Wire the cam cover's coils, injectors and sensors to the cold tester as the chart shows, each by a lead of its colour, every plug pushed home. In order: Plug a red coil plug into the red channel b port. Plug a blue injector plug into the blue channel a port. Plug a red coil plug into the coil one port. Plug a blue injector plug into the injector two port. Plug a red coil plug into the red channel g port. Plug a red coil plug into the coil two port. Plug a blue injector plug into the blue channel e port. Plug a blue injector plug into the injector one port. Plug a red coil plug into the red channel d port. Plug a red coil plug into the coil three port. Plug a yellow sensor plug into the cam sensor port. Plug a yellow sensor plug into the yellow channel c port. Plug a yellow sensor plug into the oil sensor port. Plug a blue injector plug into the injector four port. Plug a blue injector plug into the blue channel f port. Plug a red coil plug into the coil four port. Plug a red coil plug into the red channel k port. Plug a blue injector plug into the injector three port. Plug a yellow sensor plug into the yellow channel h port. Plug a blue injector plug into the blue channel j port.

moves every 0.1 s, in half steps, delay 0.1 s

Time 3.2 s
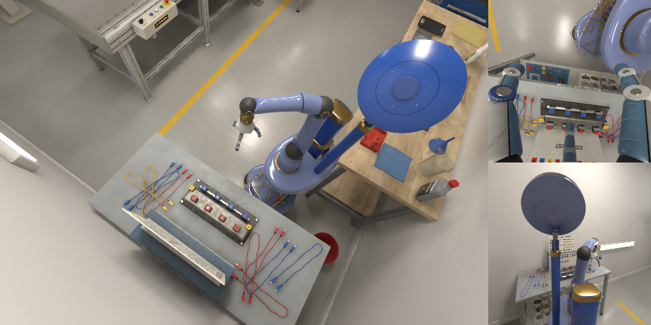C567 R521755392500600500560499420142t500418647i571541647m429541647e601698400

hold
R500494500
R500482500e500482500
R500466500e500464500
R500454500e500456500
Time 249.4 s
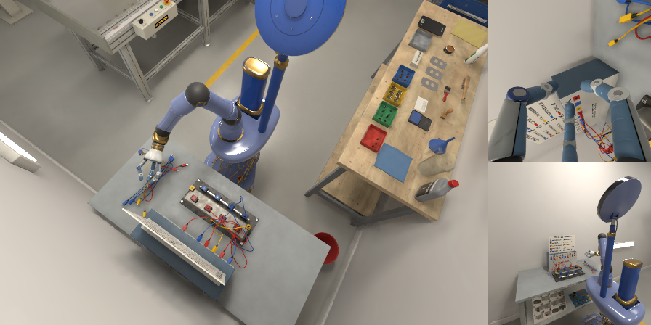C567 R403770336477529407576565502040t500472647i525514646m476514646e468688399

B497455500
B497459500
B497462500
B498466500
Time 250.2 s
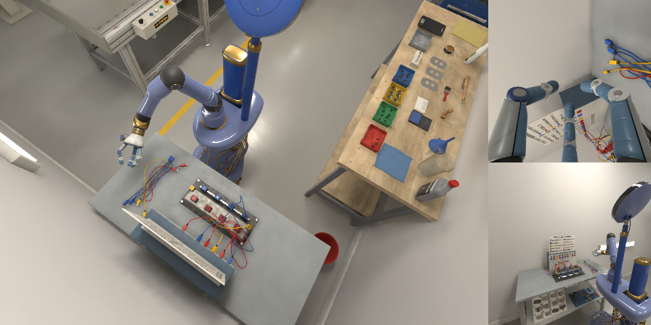C567 R377770355477529407576565502040t500472647i525514646m476514646e441688419

B500487500
B500492500
hold
hold
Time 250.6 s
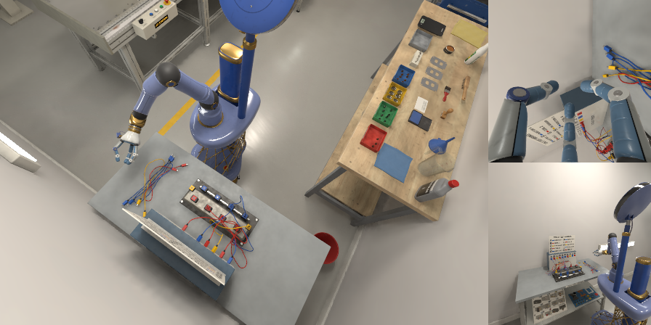C567 R373770358477529407576565502040t500472647i525514646m476514646e437688422

hold
hold
hold
R506514482504496506500
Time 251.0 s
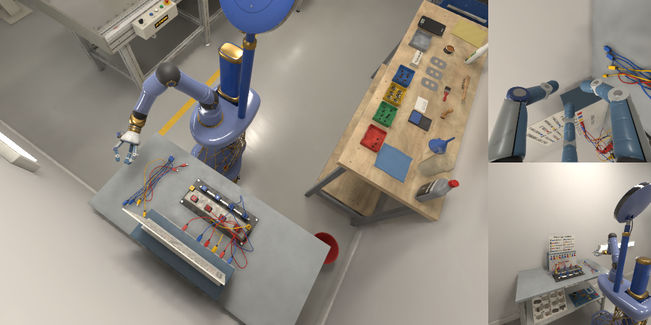C567 R373770358477529407576565502040t500472647i525514646m476514646e436688422

R512530464510492512500
R517540450518486518500
R519544442522480524500
R523548430526474528500
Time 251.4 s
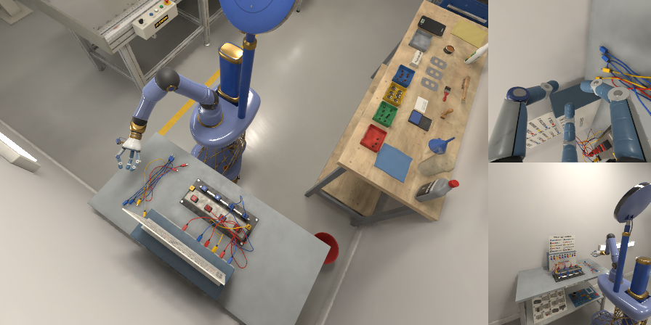C567 R376777349481535408568572514040t500472647i525514646m476514646e436690418

R525552424526472532500
R527554422526470532500
R527556422526468530500
R527556422524466530500
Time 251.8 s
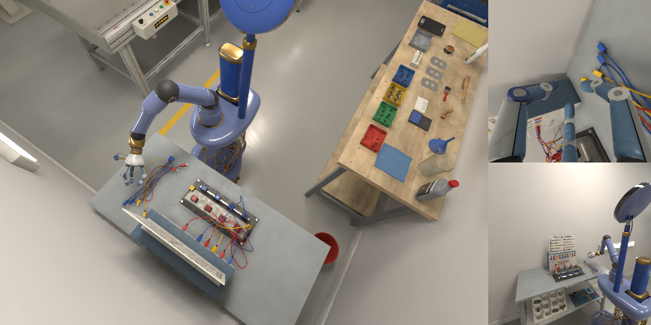C567 R382789333491549413543580541040t500472647i525514646m476514646e436696408

R525558426522466530500
R521560432520466528500
R517560440518468526500
R513554454516474520500
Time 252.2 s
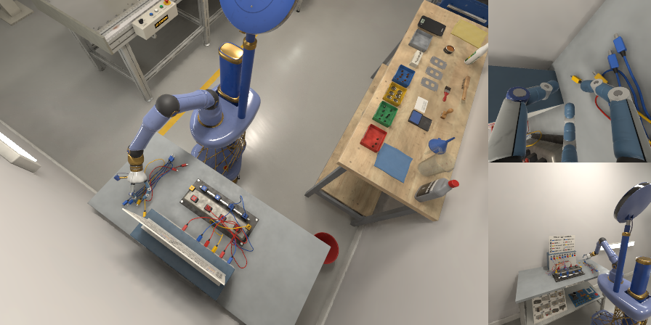C567 R387803317501562421512578561040t500472647i525514646m476514646e435705396

R508546468510480514500e502540464
R504542478506488508500
R504538482
R502522490500500502500
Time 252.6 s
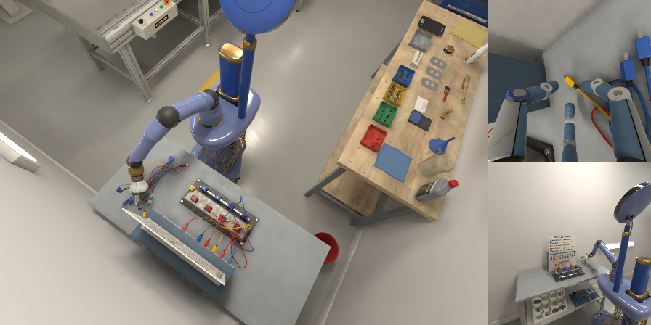C567 R389814310505568426496574567040t500472647i525514646m476514646e435714388

R500506498
R500500502500500500500
hold
hold
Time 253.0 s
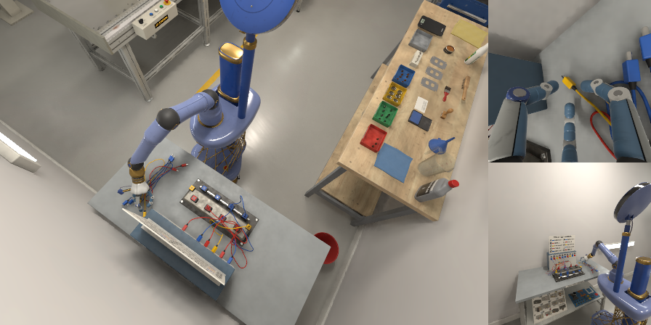C567 R389815310505568426496574567040t500472647i525514646m476514646e435717387

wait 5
R504506476500496500500t500505500i496498500m504498500
R509514456498494500500i492496500
R508522462498494500500t500505500i496498500
R506524480498496500500t500505500i496498500m504498500
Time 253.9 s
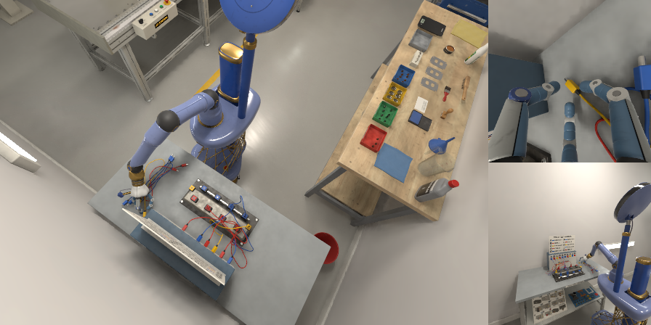C567 R390817305507567426494574567034t500475647i522513646m478513646e434720385

R502520492t500504500i497498500m503498500
R500516498t500503500m503498500
R500510500t500503499i497498499m503498499
Rt500507497i492496496m508496496
